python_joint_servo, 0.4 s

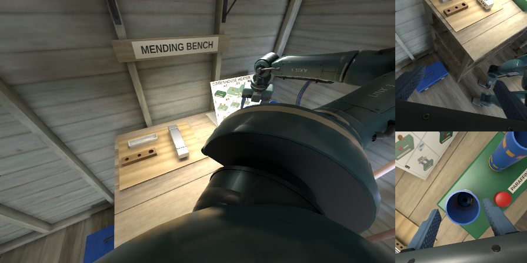R joints 65 133 -77 109 -91 68 55, 159 -665 254, 9 -30 -95, -96 -28 0, 68. L joints 41 78 -19 119 -60 80 -39, 377 246 345, 16 -67 -73, -98 -20 -2, 110. Torso joints 481. Base. Head -57 41. Camera 75 -70 576, 41 -63 -66, -84 -54 0
right.servo_j([1.131, 2.313, -1.340, 1.907, -1.588, 1.188, 0.962])
right.gripper.move(0.068)
left.servo_j([0.711, 1.353, -0.330, 2.083, -1.053, 1.392, -0.683])
left.gripper.move(0.110)
torso.move(0.481)
base.move(0.000, 0.000, 0.000)
head.move(-0.998, 0.720)

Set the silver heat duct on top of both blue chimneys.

right.servo_j([1.090, 2.213, -1.182, 1.983, -1.595, 1.275, 1.021])
right.gripper.move(0.070)
left.servo_j([0.710, 1.353, -0.330, 2.083, -1.054, 1.391, -0.684])
